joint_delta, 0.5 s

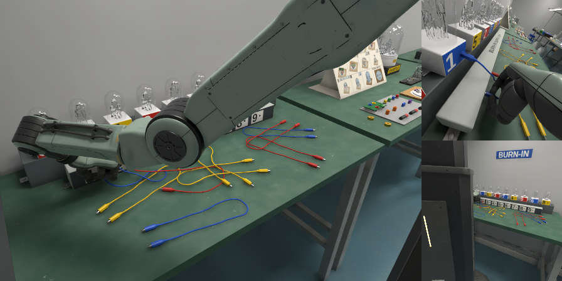R joints -6 38 47 -37 -101 135, 689 -84 24, 22 -16 -96, -59 -81 0, 0, tips 21 44 129, 25 66 131, 8 54 76, -14 52 67. Torso joints 680. Base. Camera 137 427 554, 34 -79 -51, -92 -39 0

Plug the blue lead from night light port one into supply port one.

R509539431508525513501t505524486i505477484m500500499r500500499 B500500500
